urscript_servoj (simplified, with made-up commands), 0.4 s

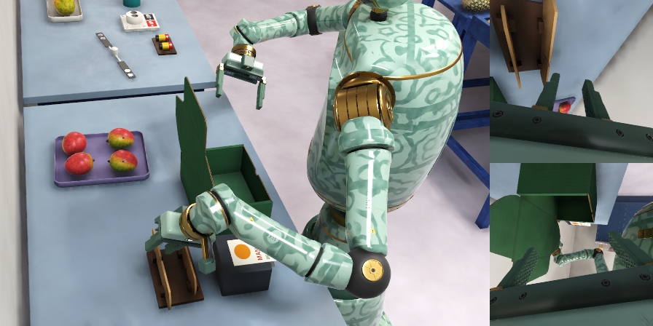R joints 51 52 -58 119 129 -63 118, 365 -65 1004, -16 87 -48, -88 -34 -33, 110. L joints -19 51 31 121 85 -82 -31, 409 457 946, 59 -12 -80, 74 49 47, 37. Torso joints 343. Base. Camera 141 1215 1822, 11 -77 -62, -97 -22 9
right: servoj([0.8971, 0.9095, -1.0196, 2.0693, 2.2508, -1.1074, 2.0661])
right: rq_move(0)
left: servoj([-0.3294, 0.8943, 0.5325, 2.1137, 1.4856, -1.4389, -0.5442])
left: rq_move(170)
set_torso([0.343])
set_base([0.000, 0.000, 0.0000])

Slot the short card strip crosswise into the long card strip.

left: servoj([-0.4520, 1.0967, 0.5445, 2.0213, 1.9540, -1.6129, -0.4142])
left: rq_move(177)
set_base([0.000, 0.000, -0.0004])
